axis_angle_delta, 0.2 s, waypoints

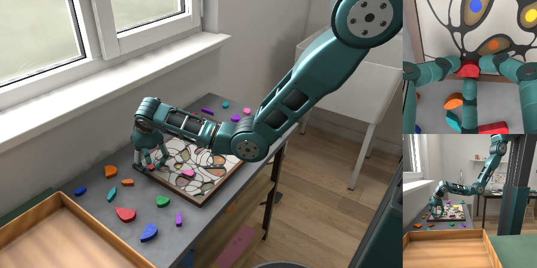R 546 105 817, 0 0 -100, -90 44 0, 26, tips 0 -22 152, 18 11 152, -19 11 152. Base. Camera -17 576 1447, 49 -65 -58, -80 -60 -1

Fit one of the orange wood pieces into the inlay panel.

gripper: 2.8; thumb: 0.0 -0.1 0.1; index: 0.1 0.1 0.1; middle: -0.1 0.1 0.0
base: 0.0 0.0 0.0
